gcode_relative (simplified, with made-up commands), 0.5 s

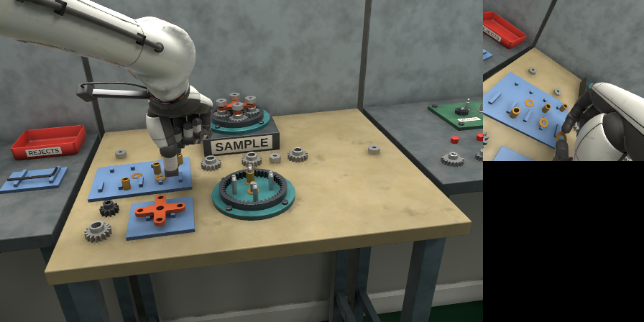R 638 -156 907, 3 1 -100, 100 2 3, 5, tips 24 48 155, 25 85 156, 9 64 91, -14 60 81, -31 59 73. Base. Camera -70 -291 1289, 88 1 -47, -2 -100 -6

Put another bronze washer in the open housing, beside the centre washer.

G91 G1 X-14.9 Y-112.9 Z7.6 A0.1 B0.0 C1.0 S0.0
M100 (thumb) 0.7 2.5 -1.0
M100 (index) 0.8 -2.0 -1.0
M100 (middle) 0.0 0.4 -1.1
M100 (little) -0.8 0.3 -1.2
